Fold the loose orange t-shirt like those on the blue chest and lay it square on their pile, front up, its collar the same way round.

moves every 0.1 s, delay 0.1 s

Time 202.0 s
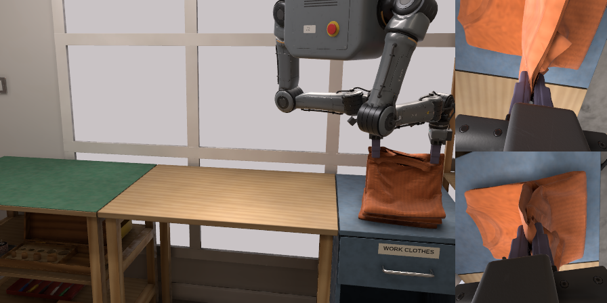C514 R687613674504599512473512405009e614561611 L639611689509599510473512404008e563564736

R500500496e498499499 L499500495 B504503500
R499500496e498499500 L499500495 B503503500
R499500496e497499500 L499500496 B503502500
R500500496e498499499 L500499497 B502502500
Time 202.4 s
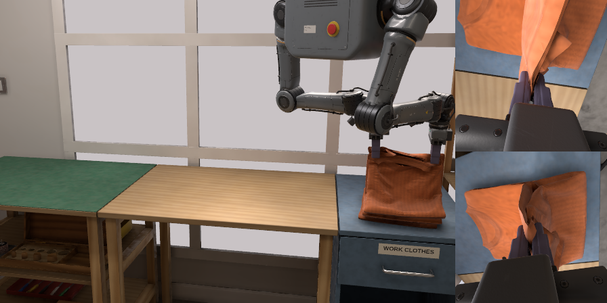C514 R687613674504599512473512405009e613561613 L639612689509599510473512404008e565564738

R500500497e499500500 L500499498 B502502500
hold
L500500499
hold
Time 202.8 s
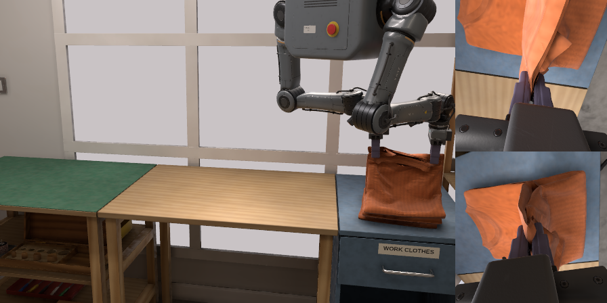C514 R687613674504599512473512405009e612561614 L639611689509599510473512404008e566564739

R500500499
hold
hold
hold
hold
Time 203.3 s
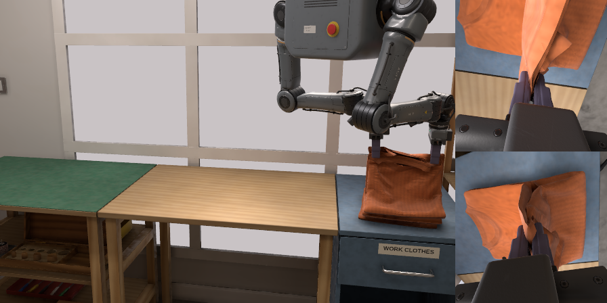C514 R688613674504599512473512405009e612561614 L639611689509599510473512404008e566564739

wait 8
Le492502495
Le487503491
Le488502490
Le490502489
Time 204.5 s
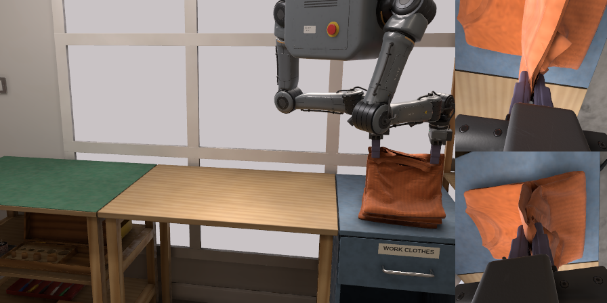C514 R687613674504599512473512405009e612561614 L639611689509599510473512404008e563565737

Le490502488
Le492502487
Le493502486
Le495502485
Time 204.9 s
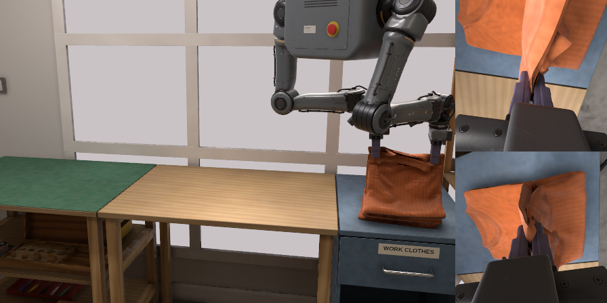C514 R688613674504599512473512405009e612561614 L639611688509599510473512404008e559565732

Le496501484
Le497501483
Le499501483
Le500501482
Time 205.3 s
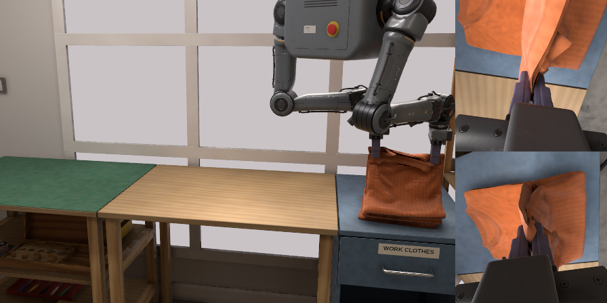C514 R688613674504599512473512405009e612561614 L639611688509599510473512404008e557566725

Le501500481
Le502500479
R500501501 L501501501e502500482
R501503502499500500500 L501503502499500501500e501500490
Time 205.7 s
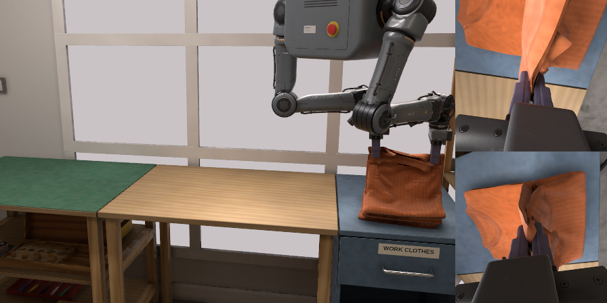C514 R688613674504599512473512405009e612561614 L639612689509599510473512404008e557566717

R502505505498500501500 L501505505498500502500e499499496
R503509508496501502500 L502509508497501502500e499499498
R503514511494501502500 L504514511495501502500e500500497
R504517513493500502500 L505517514493501503500
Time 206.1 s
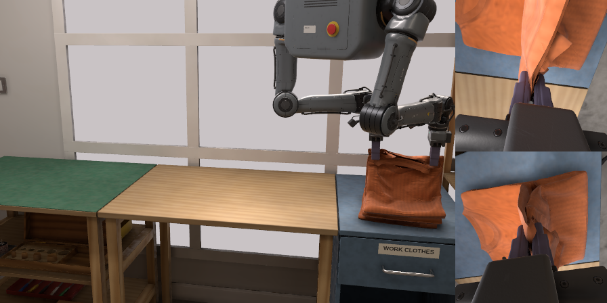C514 R688616677502600507472507404009e617562614 L640615691507600506473508404008e557566714

R505518514493500502500 L505518515493501504500
R505518515493500502500 L504519516493500504500
R505517515493500502500 L505519516493500504500
R505517515492501503500 L504518516493500503500
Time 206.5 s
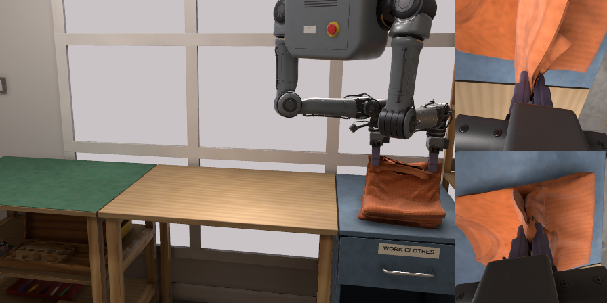C514 R690625683499600496473496404009e631565615 L642623698501600495472495404008e559566711

R505517515492501503500 L505518515493500503500
R504517515493500502500 L504518515493501504500
R504517514493500502500 L505517515493501504500
R505517514492500503500 L504517515492500503500
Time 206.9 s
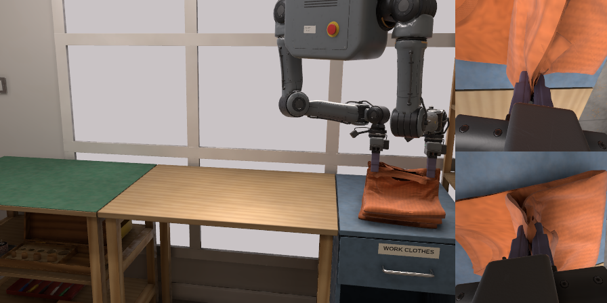C514 R692632689496599484473484405009e643566623 L644631705495599484472483405008e564565708

R505516515491500503500 L505517516492500502500
R504516515491500502500 L504518515492500502500
R504516514492500502500 L504517514492500503500e523498513
R504515514492500503500 L504516514491500503500e524497518
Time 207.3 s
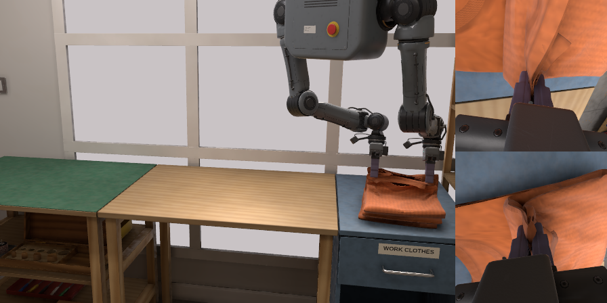C514 R694640696492595471473470408009e652565635 L646639711492595471473470408008e572565709

R505515514492500503500 L505516515491500503500
R505515514491500502500 L505516515492500503500
R504514513492500502500 L504515514492500502500
R503512512493500502500 L503512513493500502500
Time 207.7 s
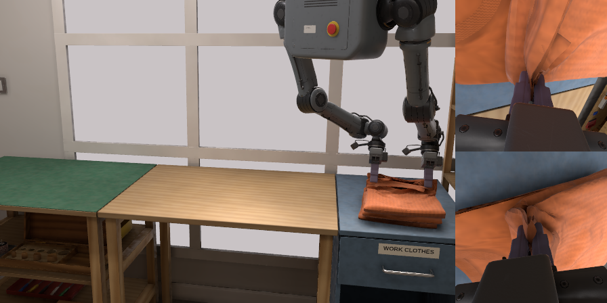C514 R696647702488590459475457413009e661560651 L648647718488590459475457413008e583563719

R502510508494500502500 L502509510495500501500
R502506505 L502507506497500501500
R500503502498500501500 L500505503498500501500
hold
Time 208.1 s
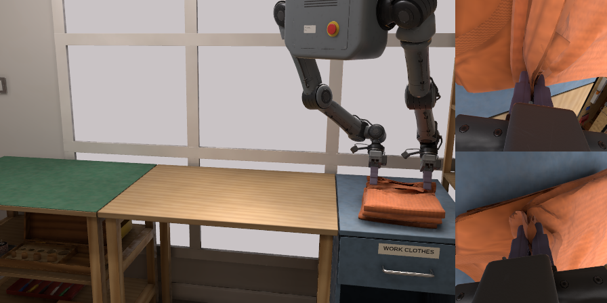C514 R697650706486587453476451416009e667551666 L649650722486587453476451417008e589561727

hold
hold
hold
L500500500
B501501500
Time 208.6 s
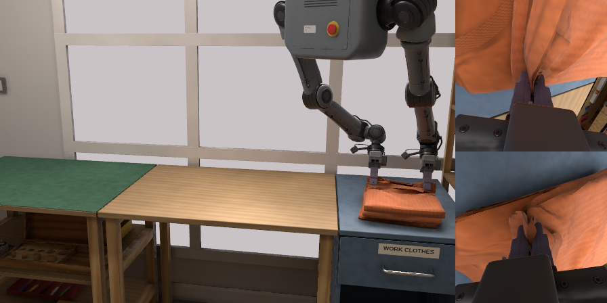C514 R697650706486587452476450417009e668550668 L649651722486587452476450417008e590561727

B504504500
B508508500
B509508500
hold
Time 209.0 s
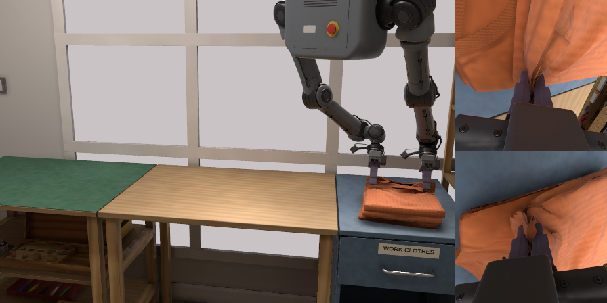C514 R697651709486587452476450417009e668550671 L649651725486587452476450417008e590561730

hold
hold
hold
hold
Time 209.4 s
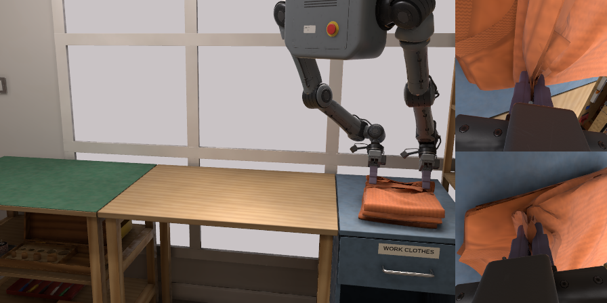C514 R697651710486587452476450417009e668550672 L650651726486587452476450417008e590561731

hold
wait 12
R500502500 L500502500
R500503500 L500503501
R500504500 L500504501
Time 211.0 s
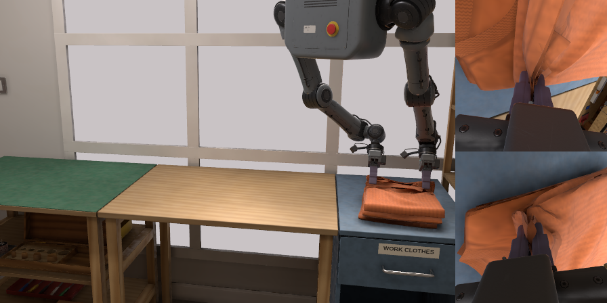C514 R697651710486587452476450417009e668549673 L650651726486587452476450417008e590560732

R500504499500500500510 L500504500500500500510
R500502500500500500508 L500503500500500500508
hold
hold
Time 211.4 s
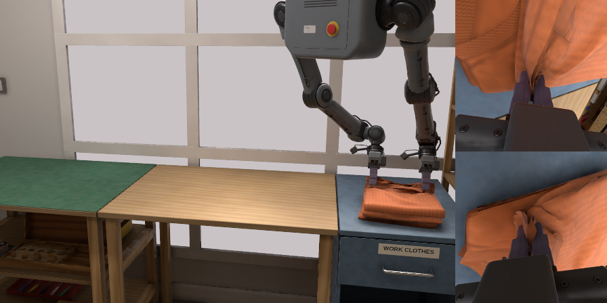C514 R697652710486587453476450417009e669547675 L650652726486587452476450417008e591560733

hold
hold
R500500500500500500497
hold
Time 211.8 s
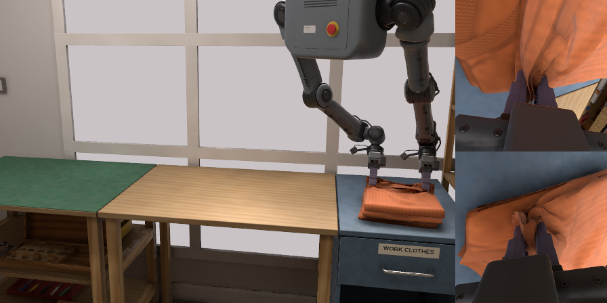C514 R697652710486587452476450417017e669547676 L650652726486587452476450417016e591560733

hold
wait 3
R500500499500500500503
hold
hold
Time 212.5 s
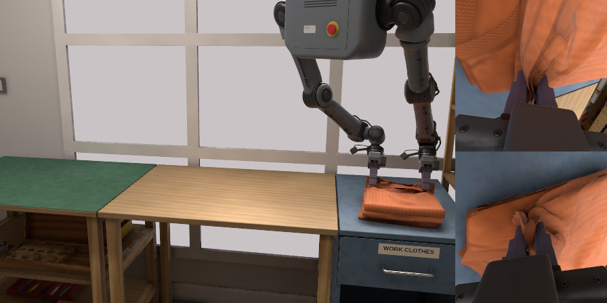C514 R697652710486587453476450417015e669547675 L650652726486587452476450417016e591560733

R500501500500500500497
hold
R500500500
R500500500500499500496
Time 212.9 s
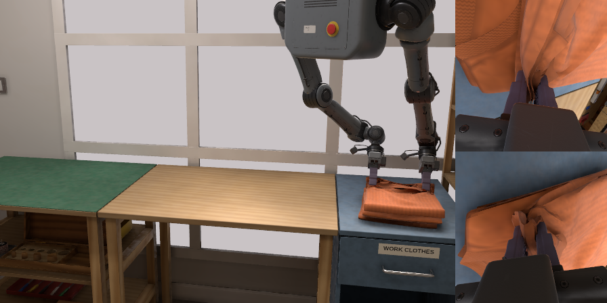C514 R697652710486587453476450417017e669547676 L650652726486587452476450417016e591560733

hold
hold
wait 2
R500500500500500499503
hold
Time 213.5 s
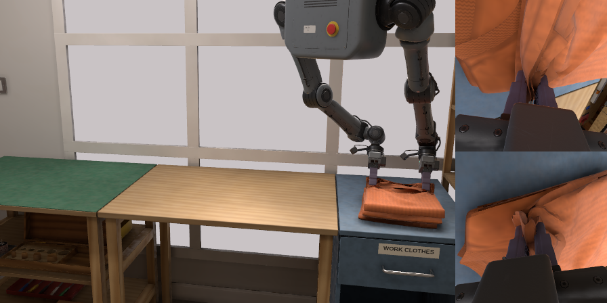C514 R697652710486587452477450416015e669547676 L650652726486587452476450417016e591560733

hold
hold
R500500499500500500497
hold
